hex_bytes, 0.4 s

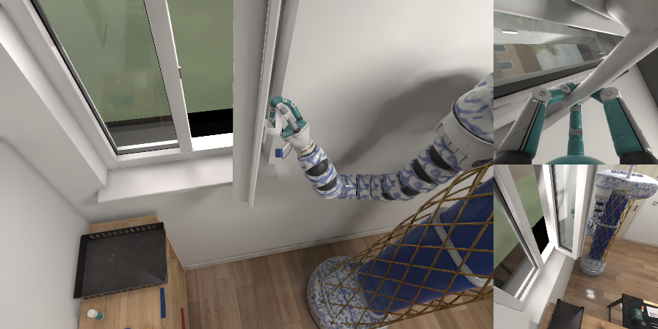R 110 567 604, -58 -70 41, 76 -65 -3, 0, tips 0 -9 147, 6 2 143, -5 2 144. Camera 2325, 4 83 56, 100 -4 0

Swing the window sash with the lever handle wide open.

7F38337E77ED82E861EB48008777A97797B578888D7A377C
